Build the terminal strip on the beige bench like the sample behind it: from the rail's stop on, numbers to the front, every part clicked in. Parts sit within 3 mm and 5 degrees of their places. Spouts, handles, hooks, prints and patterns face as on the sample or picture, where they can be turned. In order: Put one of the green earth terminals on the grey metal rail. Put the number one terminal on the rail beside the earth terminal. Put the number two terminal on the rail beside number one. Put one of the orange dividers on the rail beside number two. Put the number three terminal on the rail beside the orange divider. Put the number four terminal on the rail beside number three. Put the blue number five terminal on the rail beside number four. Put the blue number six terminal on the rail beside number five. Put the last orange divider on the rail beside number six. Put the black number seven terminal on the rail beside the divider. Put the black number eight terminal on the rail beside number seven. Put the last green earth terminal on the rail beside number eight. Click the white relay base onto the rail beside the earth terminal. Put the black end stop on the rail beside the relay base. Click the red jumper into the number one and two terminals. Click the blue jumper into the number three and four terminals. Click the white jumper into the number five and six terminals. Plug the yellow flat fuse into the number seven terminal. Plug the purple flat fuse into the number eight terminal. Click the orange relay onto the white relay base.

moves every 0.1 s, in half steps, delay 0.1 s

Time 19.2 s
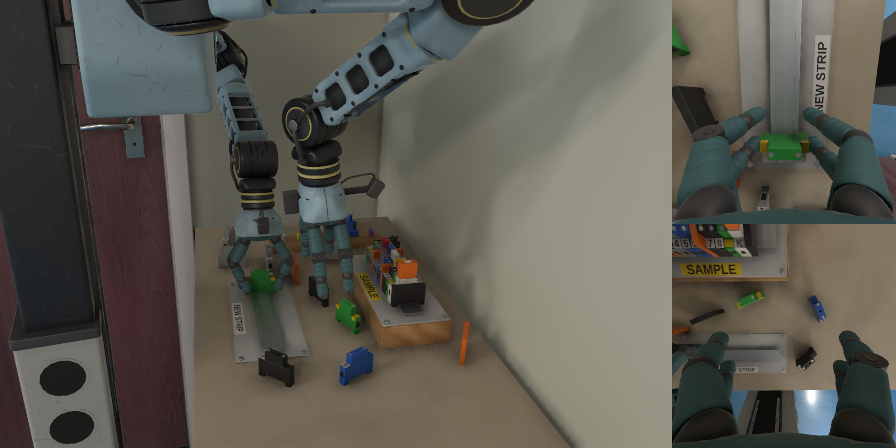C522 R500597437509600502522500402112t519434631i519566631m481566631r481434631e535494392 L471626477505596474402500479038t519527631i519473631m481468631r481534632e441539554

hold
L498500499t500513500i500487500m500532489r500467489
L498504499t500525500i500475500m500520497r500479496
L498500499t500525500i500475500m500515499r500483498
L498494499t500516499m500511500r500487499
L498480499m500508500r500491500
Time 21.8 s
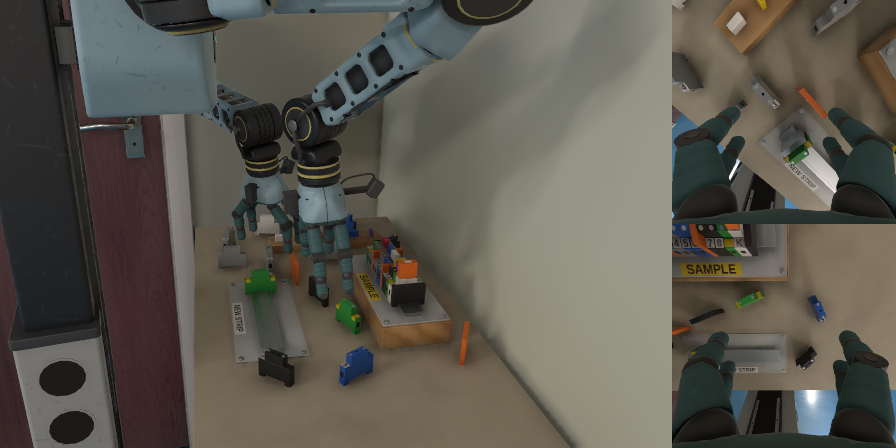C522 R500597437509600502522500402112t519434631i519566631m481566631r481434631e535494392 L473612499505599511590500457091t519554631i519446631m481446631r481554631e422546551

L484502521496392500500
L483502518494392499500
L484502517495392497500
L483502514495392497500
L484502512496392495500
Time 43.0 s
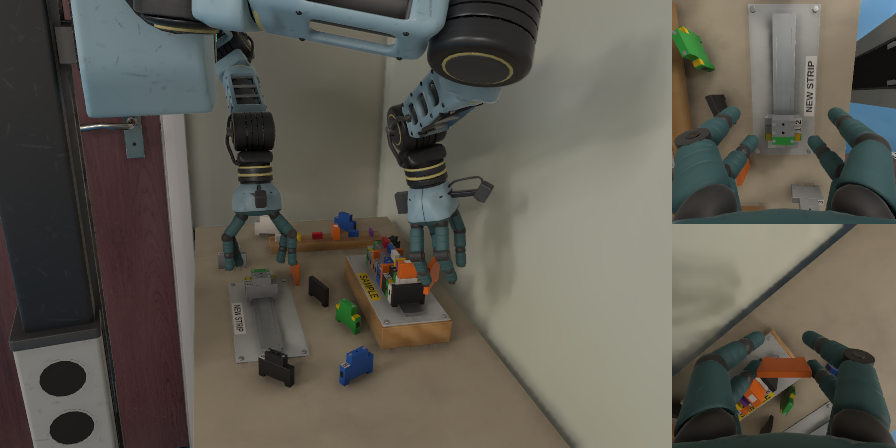C522 R542598443525596488454501411038t519472631i519527631m481533632r481467632e534507381 L471611477506597476402501479091t519554631i519446631m481459633r481539633e445534557

R354498548499556502500m500461485r500540485 L436476640524504506500m500490498r500512498
R355500549499556502500r500540484 L427494645524504506500
R355500547500556500500m500460484r500541484 L421504642526506507500m500497499
R356498548500556500500m500459484r500542484 L423508627522506505500
R356500548502556501500r500542483 L429512607520504504500
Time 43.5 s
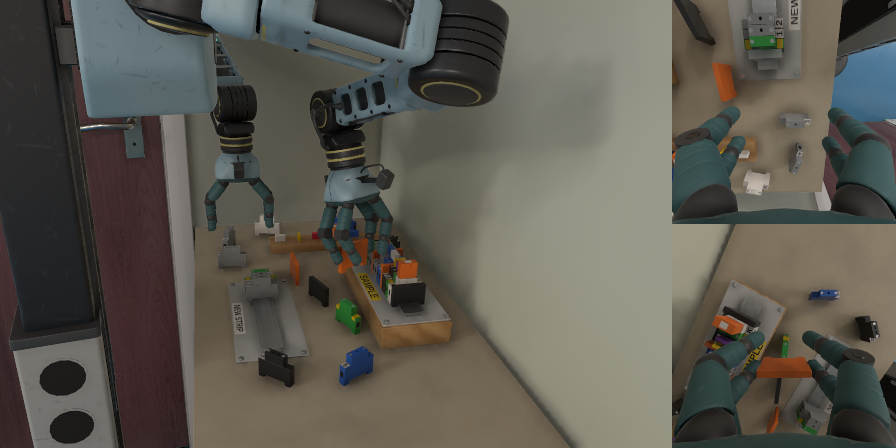C522 R514597453519596479425501434038t519472631i519527631m481533632r481467632e532516399 L458607504503599490402501482091t519554631i519446631m481447631r481553631e422517568

R358506549502556501500m500458483r500543483 L443518581
R359516547502556501500 L458522557510502503500
R371542542499548502500m500457483 L476518532
R389570538501536503500 L488510514
R425590525502520501500
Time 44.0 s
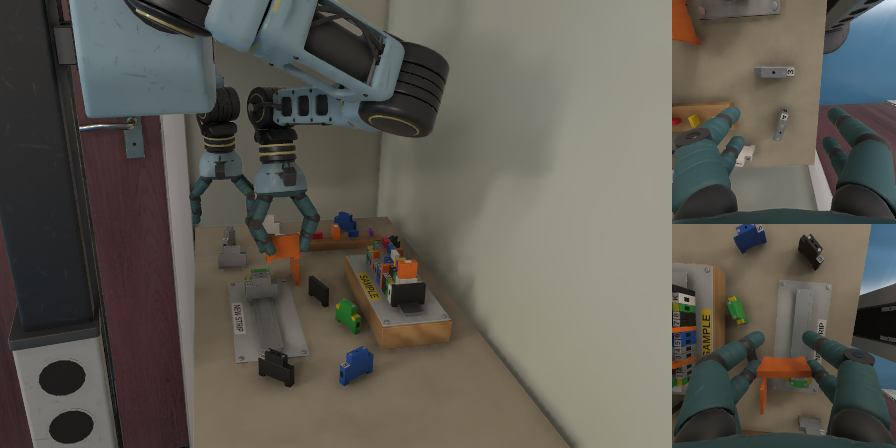C522 R480602464508596473404501473038t519472631i519527631m481533632r481467632e522529418 L447611522501600500401501485091t519554631i519446631m481446631r481553631e408508567

R460596510
R487584502
R499568497
R502542496 L499500497
hold
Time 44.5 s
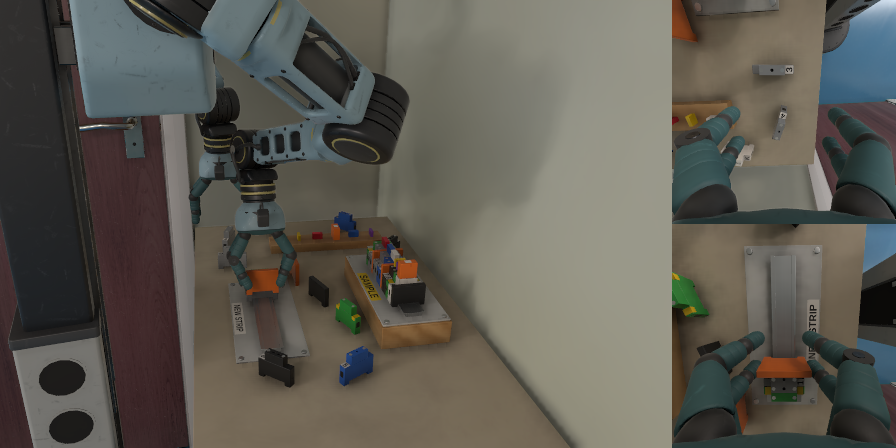C522 R473620467507596473402501479038t519472631i519527631m481533632r481467632e511539424 L447611523500600500401500485091t519554631i519446631m481446631r481553631e408508567

hold
hold
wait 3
R499500497 L500498496
hold
hold
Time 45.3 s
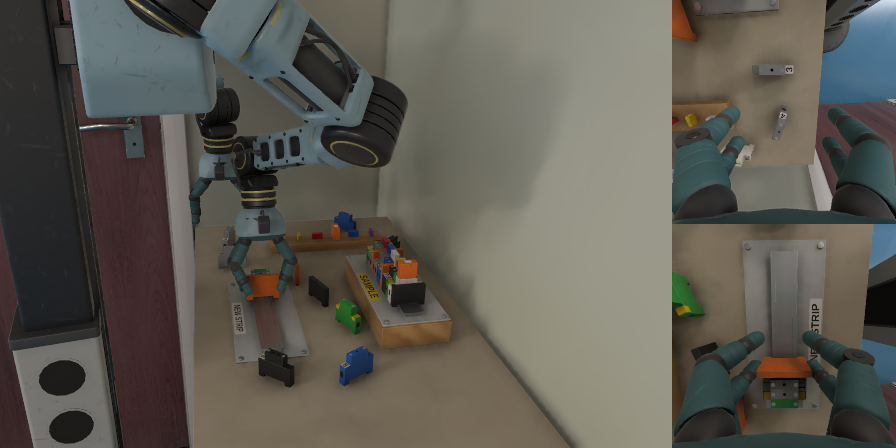C522 R473621467507596473402501478038t519472631i519527631m481533632r481467632e511540423 L447611523500600500401500485091t519554631i519446631m481446631r481553631e408508567

hold
R498502504 L499500497
R496506507502500501500
R495510509
R497512505
R497516501
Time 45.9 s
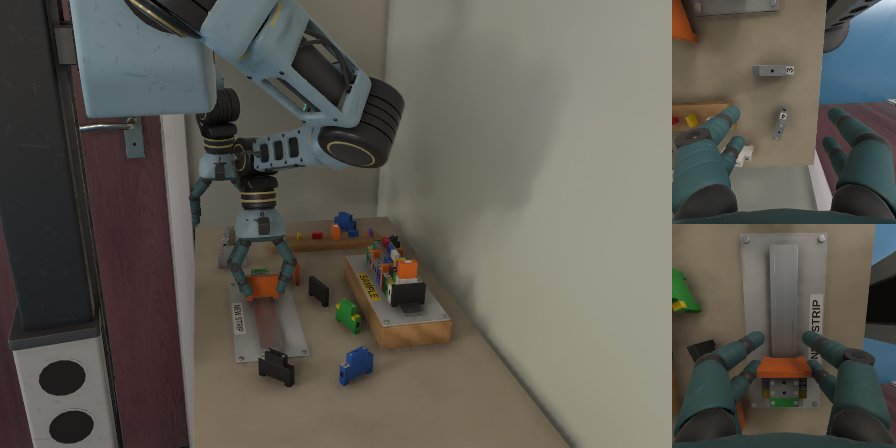C522 R473622468506596474402500478038t519472631i519527631m481533632r481467632e510540424 L447611522500600500401500485091t519554631i519446631m481446631r481553631e408509567

R499518497
R500522496
R501524494
R501524494
Rm500457483
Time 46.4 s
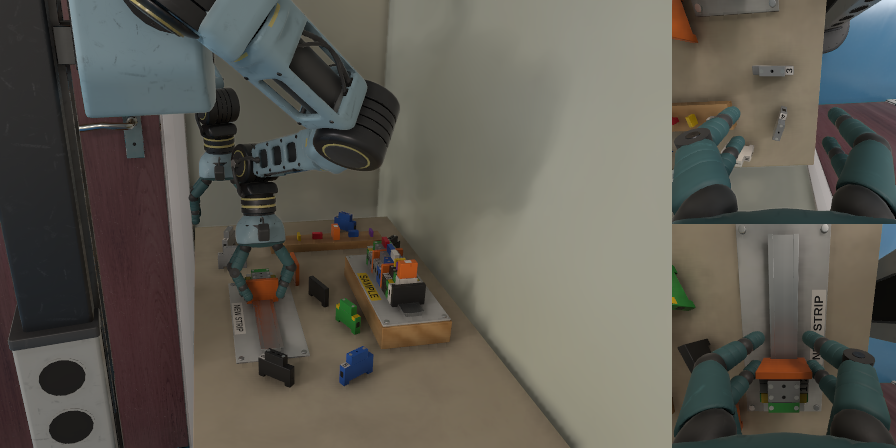C522 R473625469506597475402500478038t519472631i519527631m481533632r481467632e509541424 L447611522500600500401500485091t519554631i519446631m481446631r481553631e408509567

hold
hold
R500502496
R500494496
R500494496
hold
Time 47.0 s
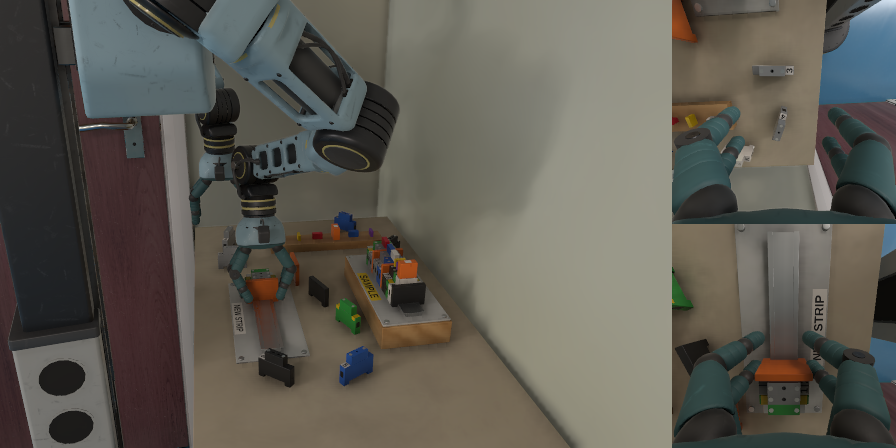C522 R473626469506597475402500478038t519472631i519527631m481533632r481467632e509542424 L447612522500600500401500485091t519554631i519446631m481446631r481553631e408509567

hold
hold
R499500497t500487500i500514500m500468489r500532489
R499504497t500475500i500526500m500480497r500520497
R499500497t500476500i500525500m500485499r500516499
R500494496m500488499r500512499 L500500496
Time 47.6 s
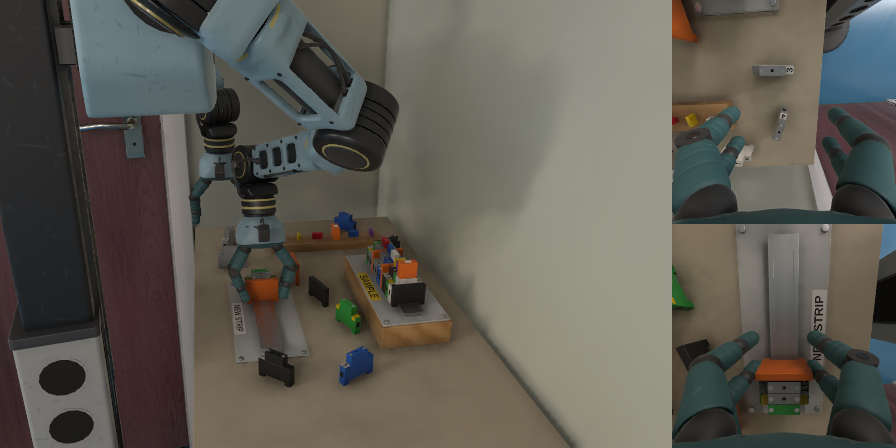C522 R473625469506596474402500478059t519462632i519537632m481533632r481466632e509542424 L447611523500600500401500485091t519554631i519446631m481446631r481553631e408509567

R500482496i500508499m500492500r500509500 L505500482
R501466494m500496500r500505500 L512498465
R511446483502498501500m500499501r500501501 L521498441500498500500
R525434466504494502500m500503500r500497500 L526500426e577548501
R553440435508486502500m500506500r500493500 L530512419
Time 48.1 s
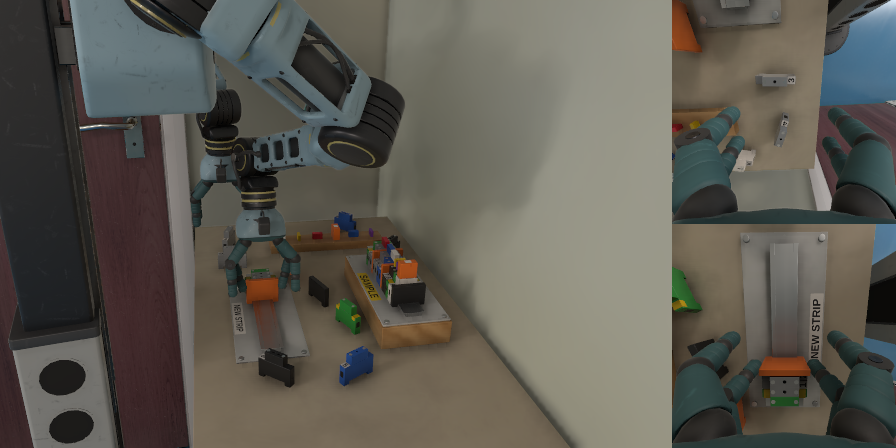C522 R473621468506596474402500478091t519447631i519554631m481536633r481466633e511540423 L448611518500600500401500485091t519554631i519446631m481446631r481553631e412512568

R574456408512476504500m500513499r500484499e584444402 L528526422
R589476389515470506500m500516498r500483498e583438375 L520538445
R593490382517466507500m500513498r500486498e570434358 L510540469
R594498380516466509500m500509499e549434345 L499528488
R593500382516464509500m500505499e530430339 L497514496
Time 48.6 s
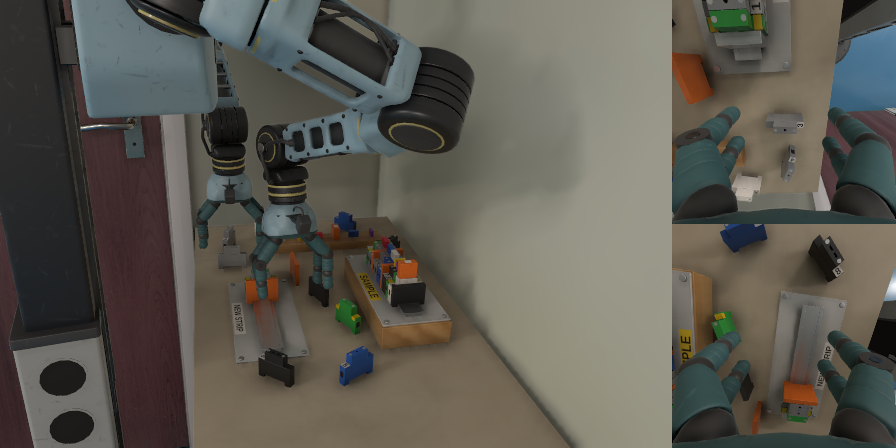C522 R487612452507598483407500464091t519447631i519554631m481547632r481452632e528528402 L454616505500600500401500484091t519554631i519446631m481446631r481553631e429524565

R595504383517464511500e506434333
R593506386515466510500e477454324
R585512398511474508500e458476346 L498500499
R570518413509482505500e458484389
R546528441504488502500
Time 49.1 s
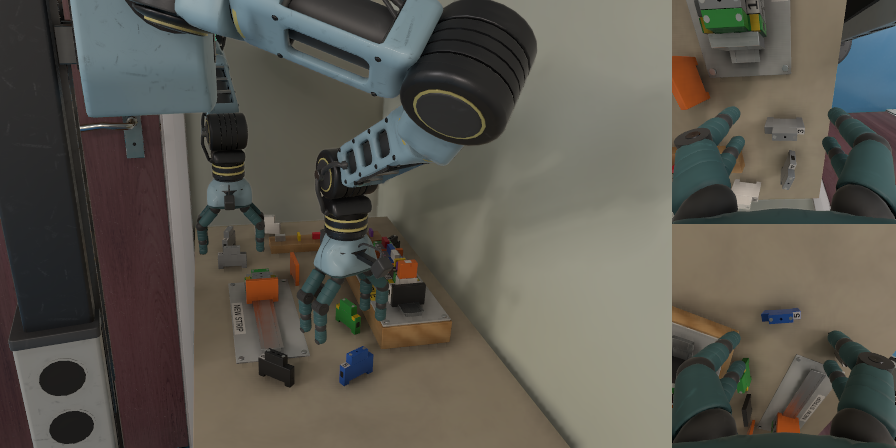C522 R509613425501600498420499440091t519447631i519554631m481554631r481446631e528517365 L454619504500600500401500484091t519554631i519446631m481446631r481553631e429525565

R523534469
R508528489
R501514498500500500500
hold
hold
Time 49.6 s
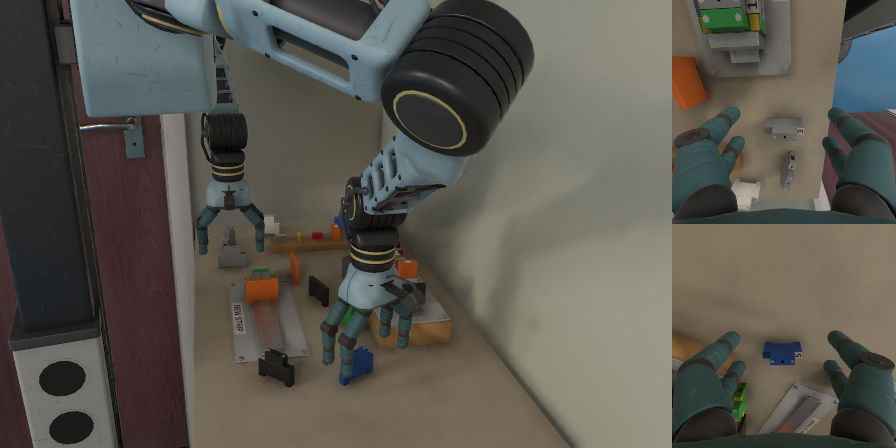C522 R515619418500600500423500436091t519447631i519554631m481554631r481446631e524516359 L454619504500600500401500484091t519554631i519446631m481446631r481553631e429525565

hold
R498500499
hold
L499500502
R497500501
R497500501 L497500501
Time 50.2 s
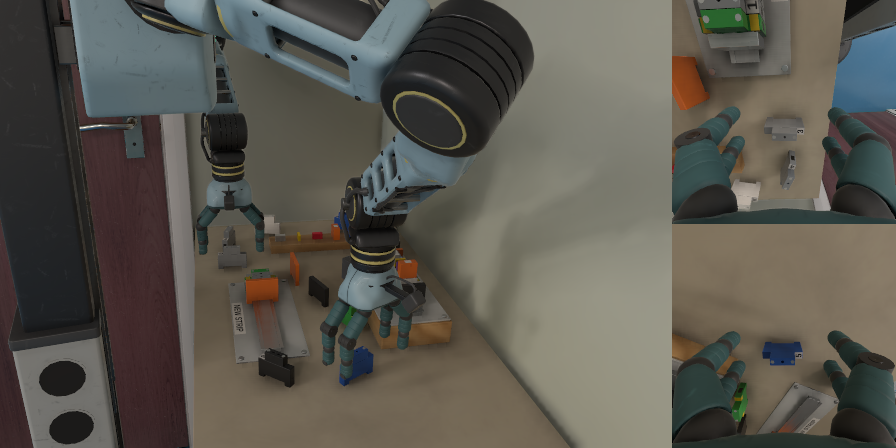C522 R515619418500600500423500436091t519447631i519554631m481554631r481446631e524517358 L454619504500600500401500484091t519554631i519446631m481446631r481553631e429525565

hold
hold
hold
L497518501t500495500i500505500m500506500r500494500
L497538501500502500500t500489500i500511500m500512500r500488500
L497546501t500489500i500511500m500512500
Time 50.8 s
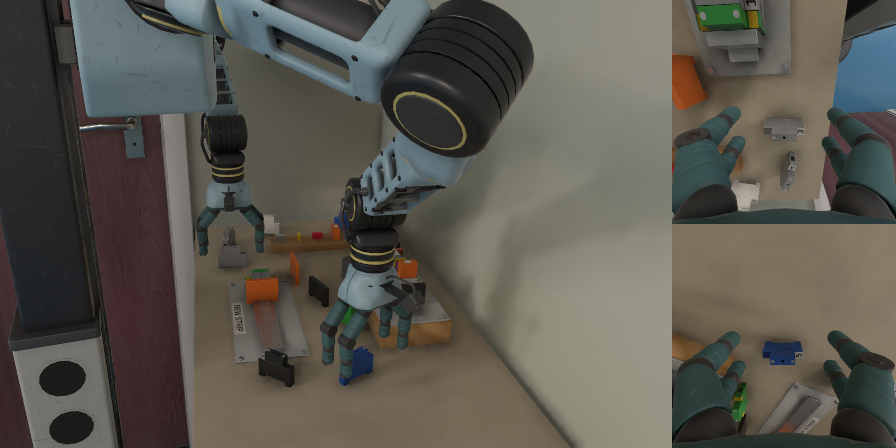C522 R515619418500600500423500436091t519447631i519554631m481554631r481446631e524517359 L454621504500600500401500484088t519552631i519448631m481448631r481551631e429525565

L498540499t500489500i500511500m500512500r500488500
L498526499t500489500i500511500m500512500r500488500
L498514499500500500500t500489500i500511500m500512500r500488500
L498506499t500488500i500511500m500512500r500488500
Lt500495500i500510500m500501500r500499500
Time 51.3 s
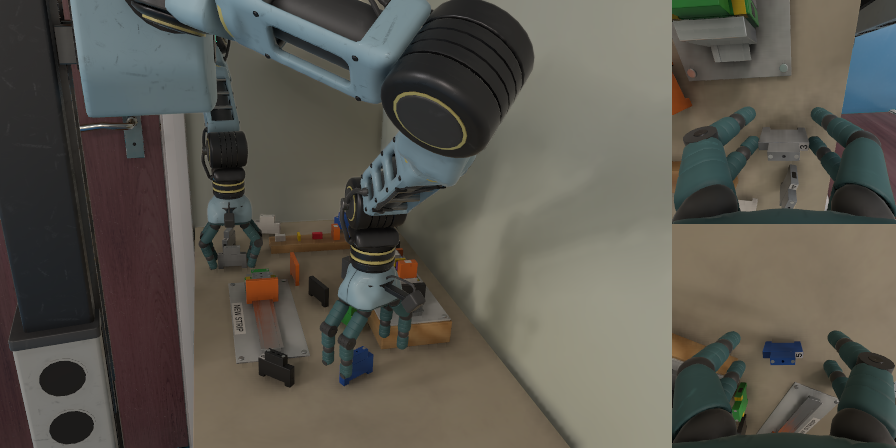C522 R515619418500600500423500436091t519447631i519554631m481554631r481446631e524517359 L453628504500600500401500485054t519534631i519464632m481465631r481535631e431529563

Lt500495500i500505500m500499500r500501500
Lt500499499i500502499m500502499r500498499
Lt500493498i500508498m500511498r500489498
Lt500488497i500518495m500522496r500478496
L498496499t500482495i500526491m500531492r500469492
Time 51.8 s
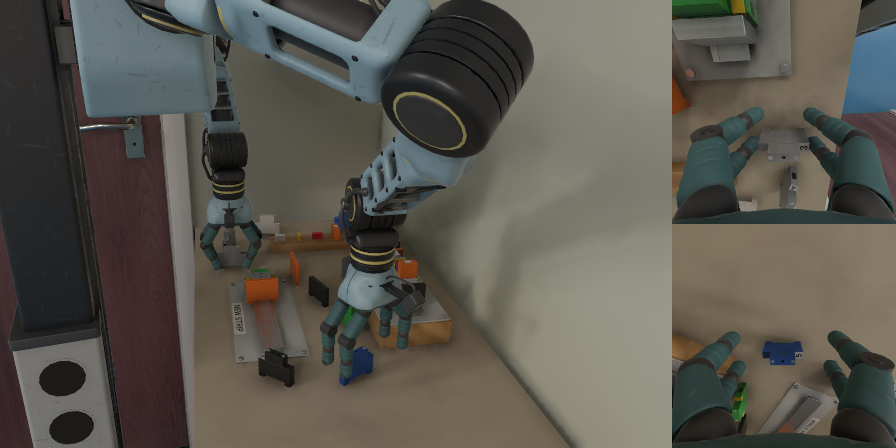C522 R515619418500600500423500436091t519447631i519554631m481554631r481446631e524517359 L453628504500600500401500485036t519526630i519473631m481465631r481534631e432529563

L498478499t500488496i500520493m500528493r500472492
L498458499t500509502i500488503m500507500r500493500
L498430499i500481506m500508500r500492500
L503408495499500502500t500513504m500510500r500491500
L521388477500498509500m500512499r500489499
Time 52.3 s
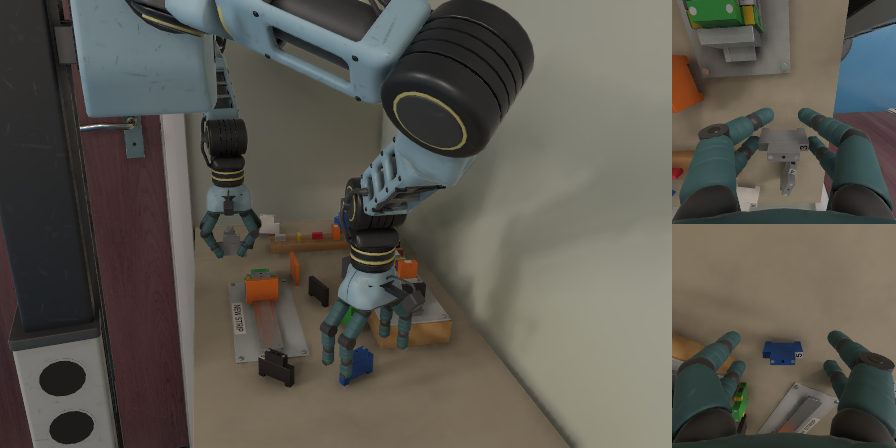C522 R515619418500600500423500436091t519447631i519554631m481554631r481446631e524517359 L453620504500600500401500485029t519524630i519479630m481465631r481534632e430526564

L544386456500498513500m500513499r500488499
L568408421502496505500m500515498r500486498e604516479
L580440393501496494500m500516498r500485498e633542451
L578474367501494489500m500517497r500483497
L565504358499494493500m500518497r500482497
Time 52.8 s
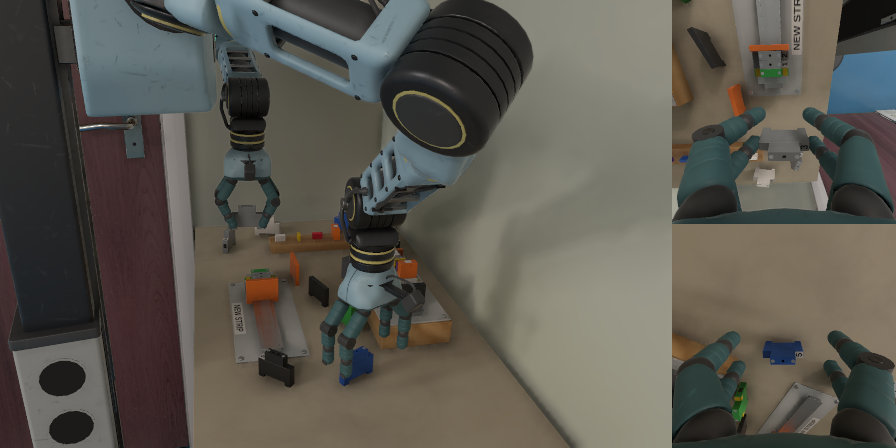C522 R515619418500600500423500436091t519447631i519554631m481554631r481446631e524517359 L465601490498600500402498482038t519527631i519473631m481466632r481534632e442525563

L545538358499494497500m500519497r500481497
L526568376m500520496r500480496
L512590415m500521496r500478495
L503598456m500522495r500477495
L499588488m500523495r500476494
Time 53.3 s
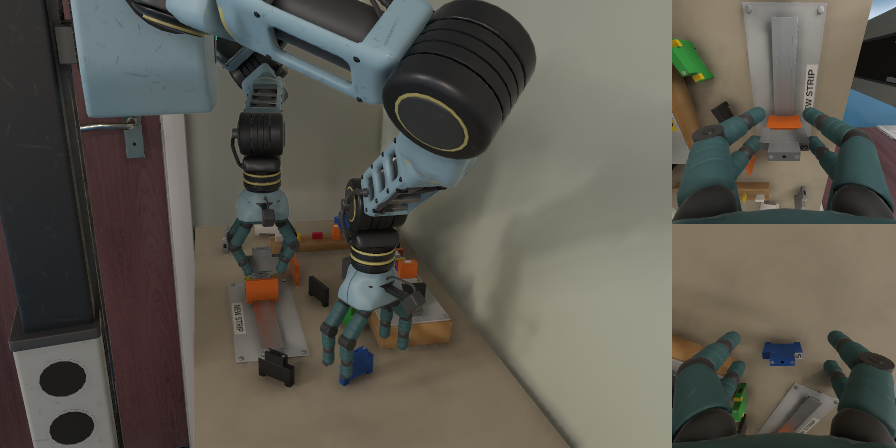C522 R515619418500600500423500436091t519447631i519554631m481554631r481446631e524517359 L474612465499600501402499479038t519527631i519473631m481467632r481534632e463541540

L497568501m500524494r500475494
L495540504m500525494r500474493
Lm500526493r500473493
L497504501m500527493r500472493
Lm500529492r500471492
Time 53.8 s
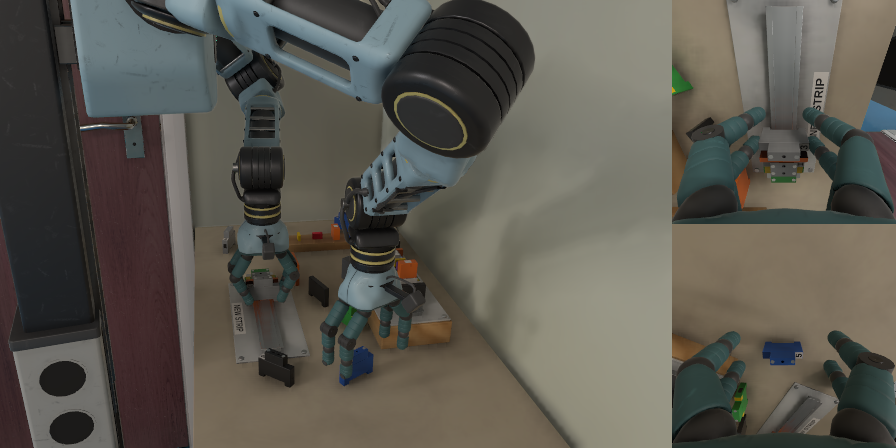C522 R515619418500600500423500436091t519447631i519554631m481554631r481446631e524517359 L474623464500600500402500479038t519527631i519473631m481466632r481534632e462545536

Lr500470491
L496500503m500531491r500469491
L496504507501498498500r500468490
L496508512m500533490r500467490
L497512510m500533489r500466489
L496514507m500534488r500465488
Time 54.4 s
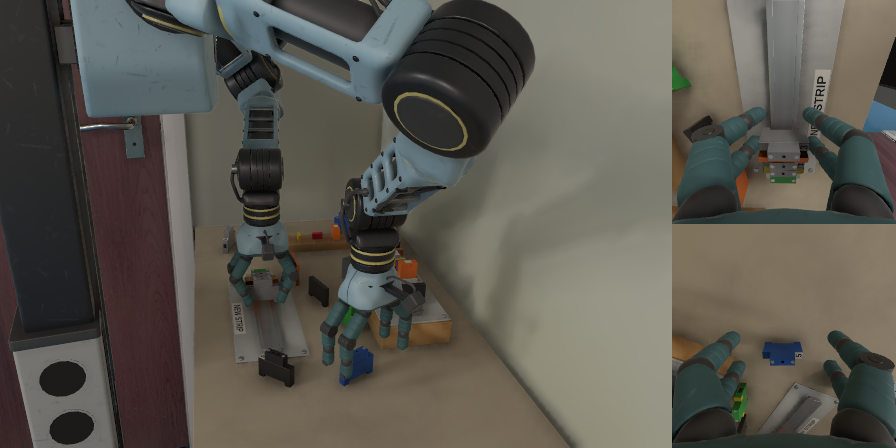C522 R515619418500600500423500436091t519447631i519554631m481554631r481446631e524517359 L474624465500600500402500478038t519527631i519473631m481467632r481533632e462545536

L497516505m500535488r500464488
L498520504m500536487r500463487
L497522501m500537487r500462487
L497526501m500538486r500461486
L497524501500500500500r500461486
